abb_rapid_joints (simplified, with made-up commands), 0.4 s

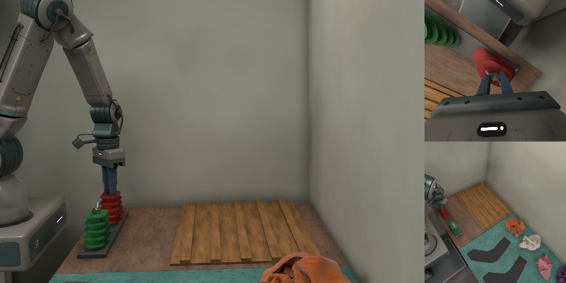R joints 8 21 57 138 -32 34 36, 298 218 102, 0 0 -100, -62 79 0, 20. Torso joints 499. Base. Camera 605 -1321 478, -1 99 -16, 100 0 -3
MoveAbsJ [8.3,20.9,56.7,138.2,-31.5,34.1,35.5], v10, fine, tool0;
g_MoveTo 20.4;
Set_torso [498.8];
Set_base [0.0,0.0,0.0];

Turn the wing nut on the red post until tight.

MoveAbsJ [2.9,18.3,49.9,138.3,-26.3,32.3,53.9], v80, fine, tool0;
g_MoveTo 9.9;
